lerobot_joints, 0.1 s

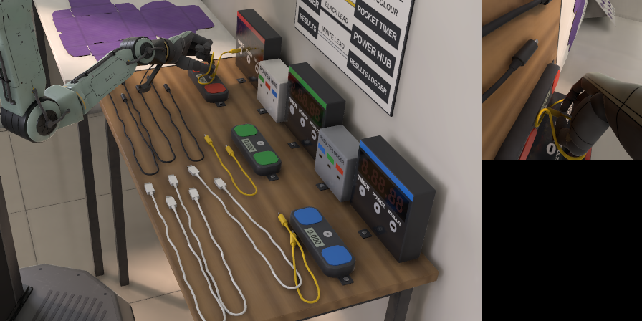R joints -67 -1 101 -22 -29 -51, 386 518 843, 88 27 -39, -28 96 4, 3, tips 22 40 128, 24 72 130, 8 52 85, -14 49 75. Torso joints 617. Base. Camera 747 -1124 1702, -14 81 -57, 98 19 4
{"j1.pos": -66.9, "j2.pos": -1.4, "j3.pos": 101.4, "j4.pos": -22.2, "j5.pos": -29.0, "j6.pos": -51.2, "grip.pos": 2, "thumb_x.pos": 22.1, "thumb_y.pos": 40.1, "thumb_z.pos": 128.2, "index_x.pos": 24.4, "index_y.pos": 72.0, "index_z.pos": 130.2, "middle_x.pos": 8.4, "middle_y.pos": 51.7, "middle_z.pos": 85.3, "ring_x.pos": -13.7, "ring_y.pos": 49.2, "ring_z.pos": 75.2, "t1.pos": 616.9, "forward.pos": 0.0, "left.pos": 0.0, "turn_left.pos": 0.0}

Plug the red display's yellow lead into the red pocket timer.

{"j1.pos": -66.9, "j2.pos": -1.3, "j3.pos": 102.2, "j4.pos": -21.8, "j5.pos": -30.0, "j6.pos": -52.0, "grip.pos": 9, "thumb_x.pos": 22.7, "thumb_y.pos": 35.1, "thumb_z.pos": 128.7, "index_x.pos": 23.5, "index_y.pos": 76.4, "index_z.pos": 130.4, "middle_x.pos": 8.3, "middle_y.pos": 52.9, "middle_z.pos": 89.4, "ring_x.pos": -13.7, "ring_y.pos": 48.8, "ring_z.pos": 79.9, "t1.pos": 617.2, "forward.pos": 0.0, "left.pos": 0.0, "turn_left.pos": 0.0}
